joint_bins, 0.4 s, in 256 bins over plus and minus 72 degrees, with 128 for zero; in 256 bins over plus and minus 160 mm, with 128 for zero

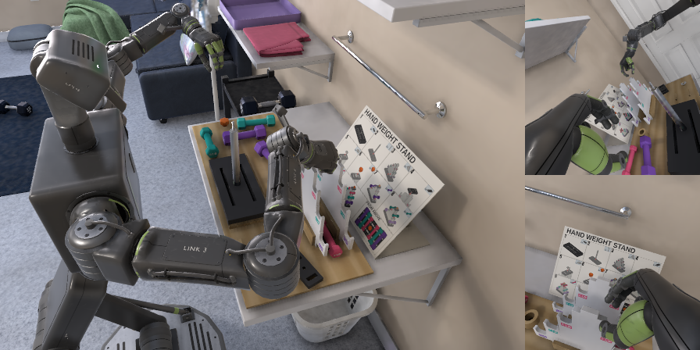R joints 93 31 -83 101 56 -65 87, 567 -7 290, 12 42 -90, 99 -5 11, 26, tips 15 26 124, 24 67 125, 6 68 125, -10 40 66, -22 39 59. L joints 116 86 -99 60 149 -96 -76, 398 508 360, 21 -42 -88, -40 79 -47, 42, tips 15 -18 124, 24 -75 125, 6 -75 125, -10 -40 66, -21 -39 60. Torso joints 456. Base. Camera 196 -733 953, 22 72 -66, 96 -29 -1

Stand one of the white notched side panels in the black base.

124 123 126 126 121 129 133 47 128 131 128 128 124 128 128 124 127 128 128 128 128 128 128 128 128 128 128 128 128 128 112 128 128 128 128 128 128 128 128 128 128 128 128 128 128 128 128 128 128 128
